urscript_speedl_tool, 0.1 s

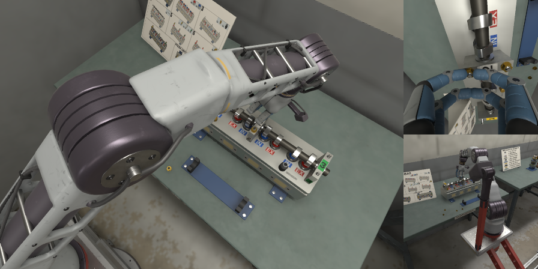R 169 582 348, -13 98 15, -77 0 -64, 8, tips 19 -13 131, 18 11 131, -18 5 128, -18 -5 129. Base. Camera 1639, -1 91 42, 100 1 0

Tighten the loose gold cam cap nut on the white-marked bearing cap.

speedl(in_tool([0.000, 0.000, 0.000, 0.00, 0.00, 0.00]), a=5)
rq_move(255)
set_thumb([0.003, -0.099, 0.069])
set_index([0.000, 0.148, 0.109])
set_middle([0.000, 0.120, 0.090])
set_ring([0.000, -0.120, 0.090])
set_base([0.000, 0.000, 0.00])
